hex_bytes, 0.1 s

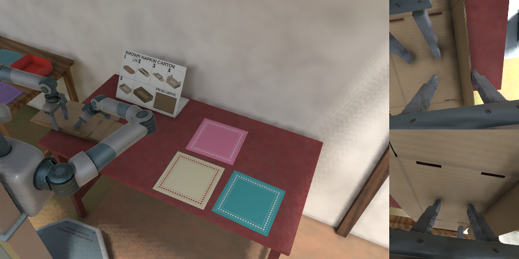R -627 1339 1400, -62 75 22, -34 0 -94, 64. L -708 1303 1352, 0 100 0, -34 0 -94, 80. Base. Camera 2158, 1 70 71, 100 -2 0

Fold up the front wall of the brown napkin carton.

7B87FB84080780780C9BD796819801800800800696800800800
